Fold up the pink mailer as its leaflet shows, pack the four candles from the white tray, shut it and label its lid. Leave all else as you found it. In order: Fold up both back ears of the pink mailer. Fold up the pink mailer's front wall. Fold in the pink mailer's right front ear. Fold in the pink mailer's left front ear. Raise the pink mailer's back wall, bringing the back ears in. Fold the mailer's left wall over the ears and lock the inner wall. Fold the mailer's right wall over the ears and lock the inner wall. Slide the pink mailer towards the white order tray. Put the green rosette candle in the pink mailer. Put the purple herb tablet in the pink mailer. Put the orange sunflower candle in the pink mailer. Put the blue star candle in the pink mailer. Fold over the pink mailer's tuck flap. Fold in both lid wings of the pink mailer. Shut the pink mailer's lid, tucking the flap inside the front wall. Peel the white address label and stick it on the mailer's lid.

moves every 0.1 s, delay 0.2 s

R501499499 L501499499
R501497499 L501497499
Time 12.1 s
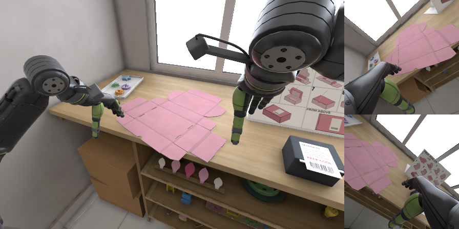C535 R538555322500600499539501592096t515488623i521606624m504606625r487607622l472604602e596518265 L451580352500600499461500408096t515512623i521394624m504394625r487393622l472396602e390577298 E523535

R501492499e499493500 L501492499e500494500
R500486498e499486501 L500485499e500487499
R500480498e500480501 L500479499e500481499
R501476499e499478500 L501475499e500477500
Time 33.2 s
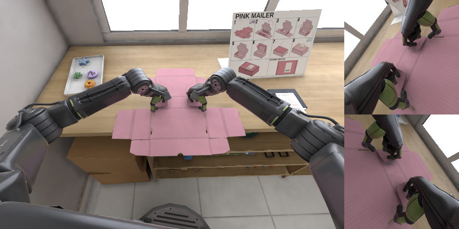C553 R527639366506599490444511582025t516520606i516575607m506544574r490540566l478539560e586585293 L488638365495600493447491416025t516480606i516426607m506456574r490460566l479461559e414588305 E508553

hold
Ri500499500
hold
R503495499 L497495499
R509484499 L492484499
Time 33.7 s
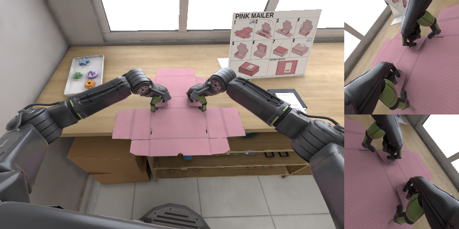C553 R527639366506599490445511583025t516520606i516575607m506544574r490540566l478539560e586585293 L488638365495600493447491415025t516480606i516425607m506456574r490460566l479461559e414588305 E508553

R514474498501501501500 L487473498500499500500
R515469497502503502500e518487497 L486469496502496499500e484486498
R515468495504507502500 L486468494504493498500
R515467493506510503500 L486467492506490497500
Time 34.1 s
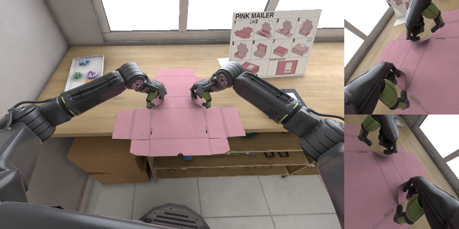C553 R532630365504600492446509584024t516520606i516574607m506544574r490540566l478539560e592581291 L483629364496600494450493414025t516480606i516425607m506456574r490460566l479461559e408583304 E508553

R512472492506510504500 L488470492507489497500
R506484495503506503500 L494484495
hold
hold
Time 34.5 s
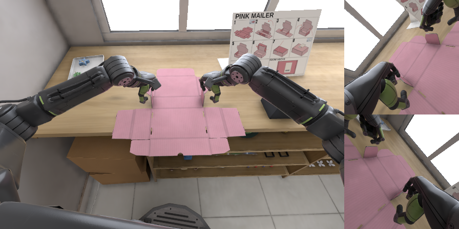C553 R537619364499600499457500590024t516520606i516574607m506544574r490540566l478539560e600579288 L478618362500600502461501408025t516480606i516425607m506456574r490460566l479461559e402581302 E508553

L501499500500500499500
hold
L500499498500500500500
L500499498
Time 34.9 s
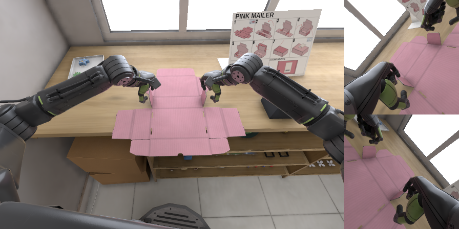C553 R536619364499600499457501590024t516520606i516574607m506544574r490540566l478539560e600578287 L478618362500600501461501408025t516480606i516425607m506456574r490460566l479461559e402581301 E508553

hold
B494496508
B483487524
B472478541
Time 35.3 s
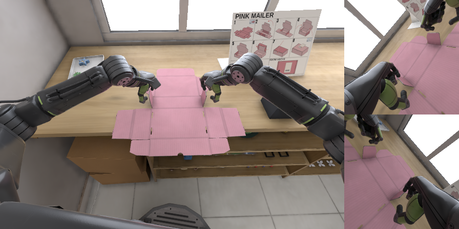C553 R537619363499600498457501590024t516520606i516574607m506544574r490540566l478539560e600578287 L478618362500600501461501408025t516480606i516425607m506456574r490460566l479461559e402581301 E508553

B466473549
B467474547
B475481535
B488491516
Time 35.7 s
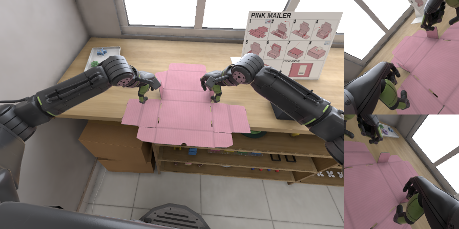C553 R537618363499600499457500590024t516520606i516574607m506544574r490540566l478539560e600579288 L478617362500600502461502408025t516480606i516425607m506456574r490460566l479461559e402581303 E508553

hold
hold
hold
hold
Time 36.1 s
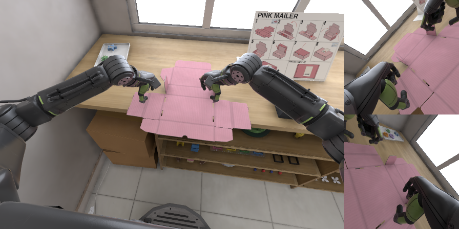C553 R536620364499600498457501590024t516520606i516574607m506544574r490540566l478539560e599578288 L478619363500600501461501408025t516480606i516425607m506456574r490460566l479461559e402581301 E508553

hold
hold
hold
hold
